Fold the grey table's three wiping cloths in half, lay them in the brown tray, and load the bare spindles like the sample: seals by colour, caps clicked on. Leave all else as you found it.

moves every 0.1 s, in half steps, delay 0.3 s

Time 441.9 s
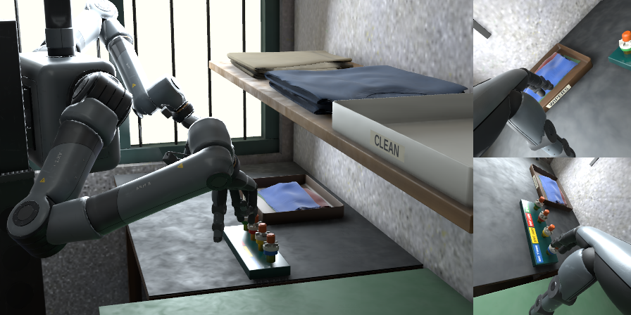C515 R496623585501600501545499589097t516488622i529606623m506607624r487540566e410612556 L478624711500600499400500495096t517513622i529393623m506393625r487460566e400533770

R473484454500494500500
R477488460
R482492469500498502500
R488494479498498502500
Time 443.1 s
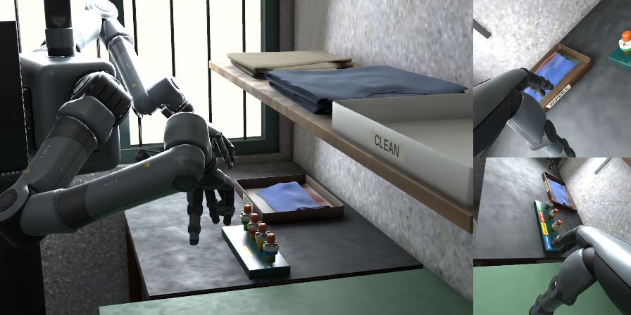C515 R486617568501600500539499592097t516488622i529606623m506607624r487540566e403606555 L478624711500600500400500494096t517513622i529393623m506393625r487460566e400533770

hold
hold
hold
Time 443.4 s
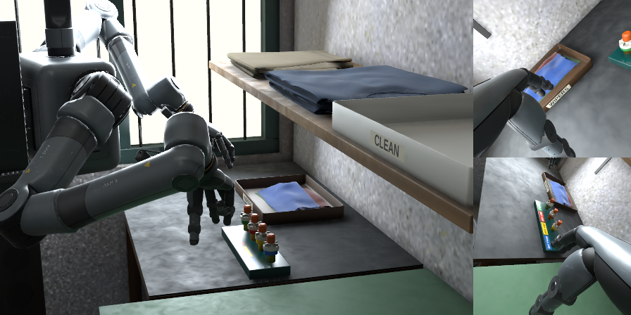C515 R486617568500600500539499592097t516488622i529606623m506607624r487540566e403606555 L478624711500600500400500494096t517513622i529393623m506393625r487460566e400533770

hold
hold
hold
hold
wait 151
done
